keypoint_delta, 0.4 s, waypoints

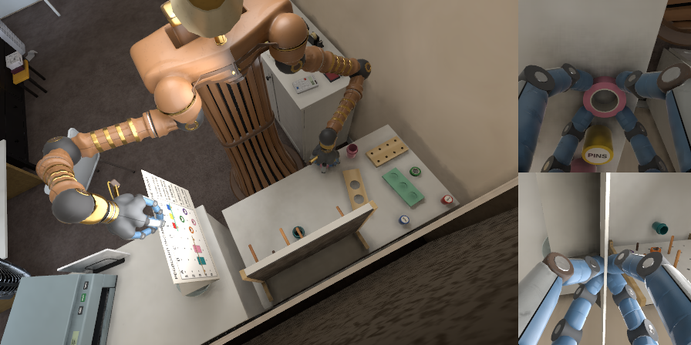R -473 790 209, 19 98 10, 93 -15 -33, 3, tips 0 -11 178, 12 0 178, 1 12 178, -11 -1 178. L 141 1363 647, 0 100 0, -98 0 20, 44, tips 0 31 179, 31 0 179, 0 -33 178, -32 0 179. Base. Camera 2141, -15 90 41, 99 17 0

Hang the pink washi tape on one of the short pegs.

R500499500504499499496500502t500515490i482489488m490481488r520505487 L493476490515499498486499504t500492497i489500495m500511495r512500495 B500500500
